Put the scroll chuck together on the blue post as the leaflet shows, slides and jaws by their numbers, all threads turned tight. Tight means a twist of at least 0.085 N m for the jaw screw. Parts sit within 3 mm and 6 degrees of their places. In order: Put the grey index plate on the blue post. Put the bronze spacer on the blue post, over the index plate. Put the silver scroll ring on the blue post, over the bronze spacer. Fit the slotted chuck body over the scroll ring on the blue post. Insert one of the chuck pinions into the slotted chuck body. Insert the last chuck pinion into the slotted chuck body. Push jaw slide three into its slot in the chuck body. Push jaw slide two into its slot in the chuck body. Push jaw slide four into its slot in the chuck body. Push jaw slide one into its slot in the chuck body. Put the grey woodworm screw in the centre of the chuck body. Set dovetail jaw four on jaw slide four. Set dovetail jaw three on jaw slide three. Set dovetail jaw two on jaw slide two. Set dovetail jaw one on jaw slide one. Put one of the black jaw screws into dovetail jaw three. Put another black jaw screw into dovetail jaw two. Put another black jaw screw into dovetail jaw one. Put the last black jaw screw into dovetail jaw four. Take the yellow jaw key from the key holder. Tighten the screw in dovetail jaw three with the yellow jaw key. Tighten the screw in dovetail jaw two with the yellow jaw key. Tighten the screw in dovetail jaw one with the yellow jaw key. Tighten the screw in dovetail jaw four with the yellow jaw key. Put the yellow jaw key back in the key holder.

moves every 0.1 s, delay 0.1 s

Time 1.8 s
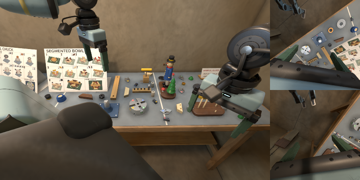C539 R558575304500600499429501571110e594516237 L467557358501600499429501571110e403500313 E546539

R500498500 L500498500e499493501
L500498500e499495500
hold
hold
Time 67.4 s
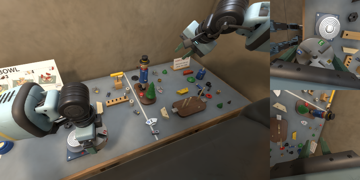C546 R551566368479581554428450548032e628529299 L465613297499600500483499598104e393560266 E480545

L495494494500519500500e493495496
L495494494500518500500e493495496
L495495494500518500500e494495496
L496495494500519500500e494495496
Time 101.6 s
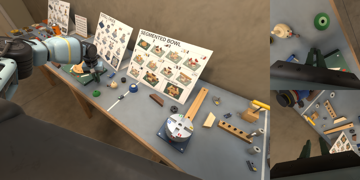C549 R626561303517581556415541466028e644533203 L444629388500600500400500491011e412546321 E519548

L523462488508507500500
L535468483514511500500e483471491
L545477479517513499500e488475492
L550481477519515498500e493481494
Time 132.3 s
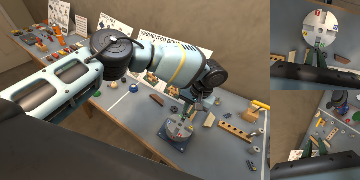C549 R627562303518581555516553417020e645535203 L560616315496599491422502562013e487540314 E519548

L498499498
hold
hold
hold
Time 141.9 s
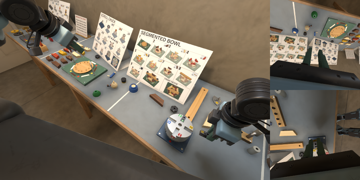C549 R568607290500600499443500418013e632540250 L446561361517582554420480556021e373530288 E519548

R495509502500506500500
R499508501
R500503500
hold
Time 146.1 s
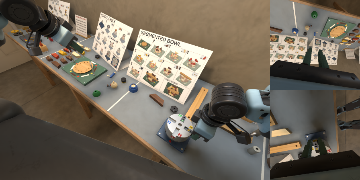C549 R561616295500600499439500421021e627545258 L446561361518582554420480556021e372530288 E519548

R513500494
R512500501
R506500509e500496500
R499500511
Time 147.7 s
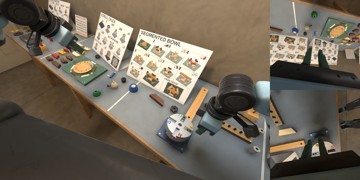C549 R567609299501600500432500427021e629542255 L446561361518582555420480556021e373530288 E519548

R534500517500534500500e509499487
R536505519500536500500e507501489
R536507520500536500500e506503491
R535508519500536500500e505504493
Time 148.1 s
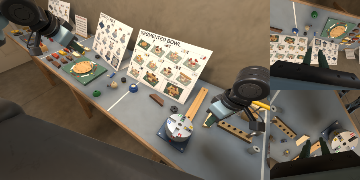C549 R582610307500600499404500471030e632542250 L446561361518582554420480556021e372530288 E519548

R535508519500536500500e503504495
R535506519501536500500e502504496
R535506519501536500500e501504498
R535508519500536500500e500505501
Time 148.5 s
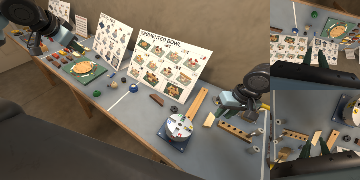C549 R597614315500600500403500525030e633544249 L446562362518582554420480556021e372530288 E519548

R535507519500536500500e498504503
R535507519500536500500e497504505
R534507519501535500500e496504507
R533509517500534499500
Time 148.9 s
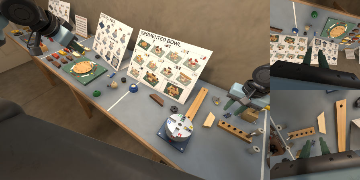C549 R614617324499600499435500576030e632546251 L446562361517582554420480556021e372530288 E519548

R529506516500529499500
R523507513500523500500
R514511507501514500500
R506512503501507499500
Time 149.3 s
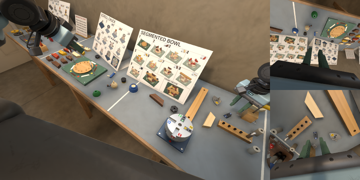C549 R622620329499600500459500591030e629549254 L446561361518582554420480556021e372530288 E519548

R501508501
R500503500500500500500
hold
hold
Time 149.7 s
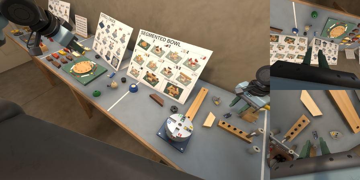C549 R623623329500600500461500592030e629550255 L446561361518582554420480556021e372530288 E519548

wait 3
R496512499
R493523497
R492529497
R495526498e497509503
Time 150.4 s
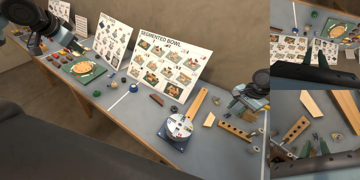C549 R621629328500600500461500592030e628554255 L446562361518582554420480556021e372530288 E519548

R498520499
R499513500
hold
R500502500
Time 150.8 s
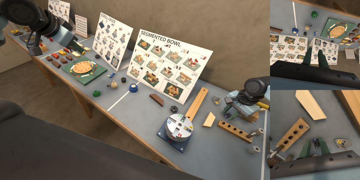C549 R620637328500600500461500592030e627556256 L446561361518582555420480556021e372530288 E519548

hold
hold
R500500500500499499470
hold
R499500500500500500500
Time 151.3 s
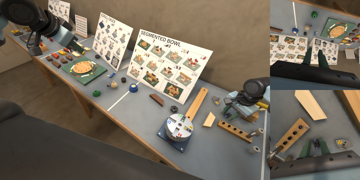C549 R620637328501600500460500592022e627556256 L446561361518582554420480556021e372530288 E519548

hold
R500500500
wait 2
R500485500
R500468500500499500500
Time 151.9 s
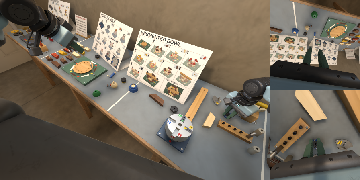C549 R620636328500600500460500592013e628555255 L446561361518582554420480556021e372530288 E519548

R497453500500493500500
R491450498499486500500e505475496
R485463499499476500500e502480498
R481482498500467500500e500491501
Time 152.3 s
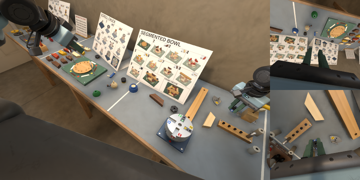C549 R617617328500600500447500585013e630546253 L446561361518582554420480556021e372530288 E519548

R479493498500464500500e499497501
R478495498500464500500e498497503
R478496498500463500500e497498504
R478496498500463500500e497498504
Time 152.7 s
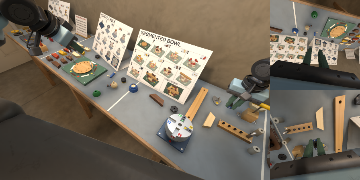C549 R608614327500600500411500545013e629545254 L446561361518582554420480556021e372530288 E519548

R478496498500464500500e497498504
R478497497499464500500e497499505
R478495498500463500500e497498505
R478495498500463500500e496498505
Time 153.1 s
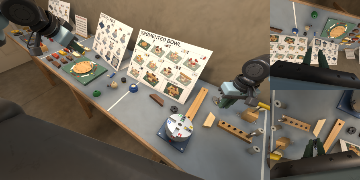C549 R597612325500600500401500485013e628544256 L446561361518582554420480556021e372530288 E519548

R478495498500464500500e495498506
R478496498500464500500e495498506
R479496498500464500500e495498506
R479495498500463500500e495498506
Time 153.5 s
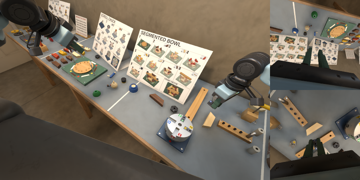C549 R589610325500600500419500441013e626543259 L446562361518582554420480556021e372530288 E519548

R478495498500463500500e494498507
R478496498500464500500e494498508
R479495498500464500500e494498508
R478497498500463500500e493499508
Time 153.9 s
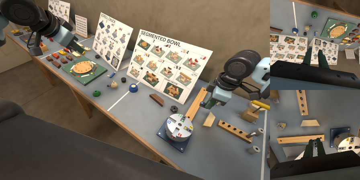C549 R580608324500600500462500407013e623542262 L446561361518582554420480556021e372530288 E519548

R478495498500463500500e492498508
R478495498500463500500e492498508
R479496497500464500500e492499508
R479496498500464500500e491498508
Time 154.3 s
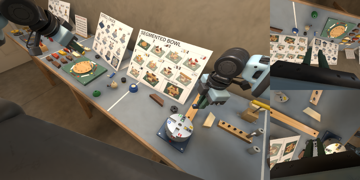C549 R570606322500600500517500402013e620542265 L446561361518582554420480556021e372530288 E519548

R478495499500463501500e491498508
R478496498500463501500e490499509
R479496498500464500500e490499509
R478495498501464500500e489498509
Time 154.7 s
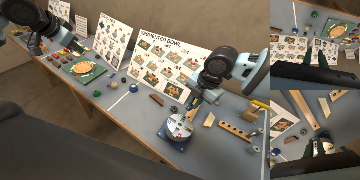C549 R561605322499600500566500425013e616541269 L446562361517582554420480556021e372530288 E519548

R478496497500463500500e489498509
R478496498500463500500
R479496498500464500500
R479495498500464500500
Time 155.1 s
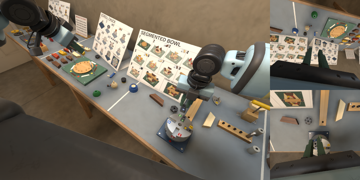C549 R551603321500600500596500471013e611541273 L446562361517582554420480556021e373530288 E519548

R478495498500463500500
R478496498500463500500e487497509
R479496498501464500500e487496508
R479496498500464501500e487498508
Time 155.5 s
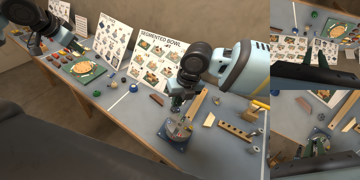C549 R542601320500600500597500526013e605540277 L446561361518582554420480556021e372530288 E519548

R479496498500464501500e486499508
R480501497500466500500
R484512498501473500500
R489524499500481500500
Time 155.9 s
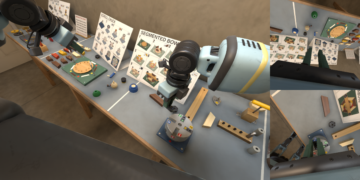C549 R533601319500600500571500570013e599541280 L446561361518582555420480556021e372530288 E519548

R494524500500490500500
R498517500
R500509500
R500503500500500500500
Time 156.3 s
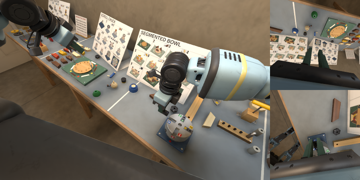C549 R531610318500600500561501579013e598546281 L446561361518582554420480556021e372530288 E519548

R500500500
hold
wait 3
R500506500500499500500
R500513499
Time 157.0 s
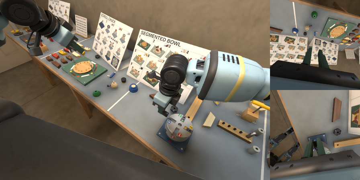C549 R531610318500600500561500579013e598546281 L446561361518582554420480556021e372530288 E519548

R501513499
R501508499
R501504499
hold
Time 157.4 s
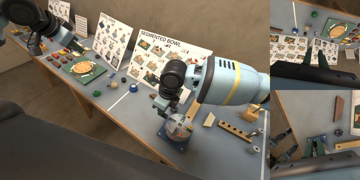C549 R531615318499600500561501580013e598549281 L446561361518582554420480556021e372530288 E519548

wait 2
R501500500
R502500499
R502501499
R502501499
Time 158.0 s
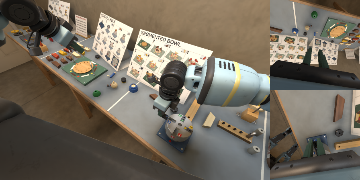C549 R532615318500600500561500580013e598549280 L446561361518582554420480556021e372530288 E519548

R501501499
R501501499
R502501498
R503500497
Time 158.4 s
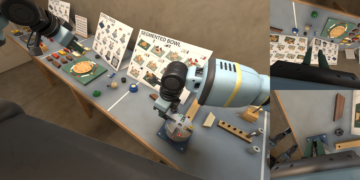C549 R533616317500600500561500580013e599549280 L446561361518582554420480556021e372530288 E519548

R504500497
R505500497e504496498
R504500497
R504500497
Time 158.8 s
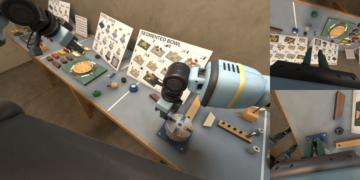C549 R534616316500600500561501580013e601548279 L446561361518582555420480556021e372530288 E519548

R504500497
R505500497
R504500498
R502500499
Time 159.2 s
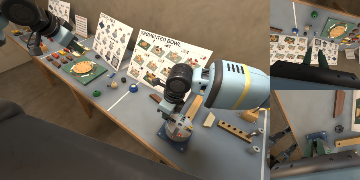C549 R536616315499600500561501579013e603548278 L446562361518582554420480556021e373530288 E519548

hold
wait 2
R500500500500499500510
R500500500500499500508
R500500500500500500500
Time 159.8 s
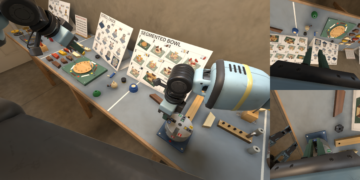C549 R536616314500600500560501580022e603548278 L446561361518582554420480556021e372530288 E519548

hold
hold
hold
R494500505
R490500509
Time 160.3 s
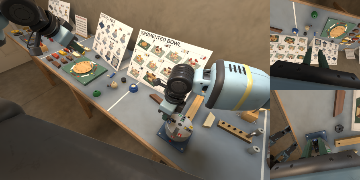C549 R535616315499600500560501580021e602548279 L446561361518582555420480556021e372530288 E519548

R495500511
R504500511
R509500506
R510500500
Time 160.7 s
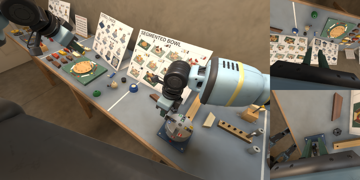C549 R536616319500600499560501580021e601549279 L446562361518582554420480556021e373530288 E519548

R508500496
R507500495
R505500496
R504500498
